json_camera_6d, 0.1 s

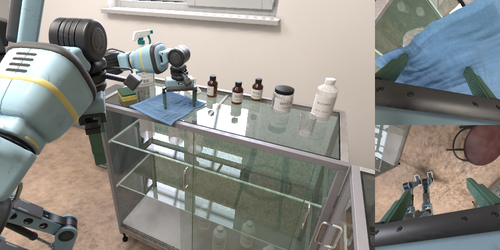R -184 35 548, 0 86 51, 28 49 -83, 110. L -32 -82 1092, 0 87 50, -99 8 -15, 110. Camera 1453, 0 -86 -50
{"right": {"position": [-0.184, 0.035, 0.548], "rotation": [0.959, -0.143, 0.246, 0.284, 0.487, -0.826], "gripper": 0.110}, "left": {"position": [-0.032, -0.082, 1.092], "rotation": [0.170, 0.494, -0.853, -0.985, 0.083, -0.148], "gripper": 0.110}}

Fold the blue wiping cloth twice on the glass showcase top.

{"right": {"position": [-0.184, 0.035, 0.548], "rotation": [0.959, -0.143, 0.246, 0.284, 0.486, -0.826], "gripper": 0.110}, "left": {"position": [-0.035, -0.091, 1.088], "rotation": [0.204, 0.491, -0.847, -0.979, 0.100, -0.178], "gripper": 0.100}}
